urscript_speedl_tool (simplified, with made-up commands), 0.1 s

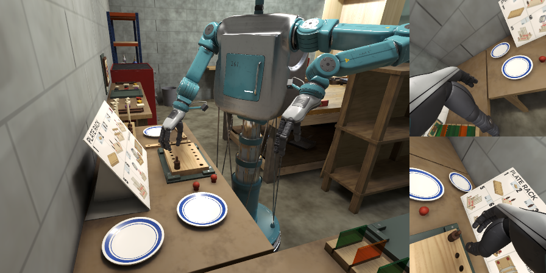R -119 389 826, -1 100 0, -65 -1 -76, 35, tips 15 22 124, 24 72 125, 7 72 126. L 240 274 601, 0 100 0, 69 0 72, 96, tips 15 12 123, 21 -106 124, 4 -106 125. Base. Camera 516, 0 39 92, 100 -1 0

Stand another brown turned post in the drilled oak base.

right: speedl(in_tool([-0.223, -0.026, -0.028, 0.00, 0.00, 0.00]), a=5)
right: rq_move(162)
right: set_thumb([0.000, 0.000, 0.000])
right: set_index([0.000, 0.000, 0.000])
right: set_middle([0.000, 0.000, 0.000])
left: speedl(in_tool([0.000, 0.000, 0.000, 0.00, 0.00, 0.00]), a=5)
left: rq_move(0)
left: set_thumb([0.000, 0.000, 0.000])
left: set_index([0.000, 0.000, 0.000])
left: set_middle([0.000, 0.000, 0.000])
set_base([0.000, 0.000, 0.00])
